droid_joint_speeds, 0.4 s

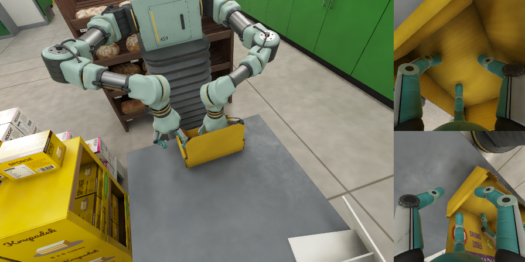R joints 93 30 -105 94 -111 86 120, 520 -128 92, 0 7 -100, -13 99 7, 64, tips 0 -40 147, 35 20 147, -35 20 147. L joints 77 15 -93 82 -131 98 37, 518 36 17, -1 0 -100, 100 -2 -1, 76, tips 0 46 147, 39 -22 146, -40 -24 147. Torso joints 360. Base. Camera 1012 -132 640, -67 13 -73, 29 95 -10

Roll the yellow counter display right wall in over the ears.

[-0.07, 0.00, 0.01, -0.02, -0.03, -0.05, 0.11, 0.55, 0.000, 0.000, 0.000, 0.000, 0.000, 0.000, 0.000, 0.000, 0.000, 0.00, 0.00, 0.00, 0.00, 0.00, 0.00, 0.00, 0.46, 0.000, 0.000, 0.000, 0.002, -0.001, 0.000, 0.000, 0.003, 0.000, 0.000, 0.000, 0.000, 0.000]
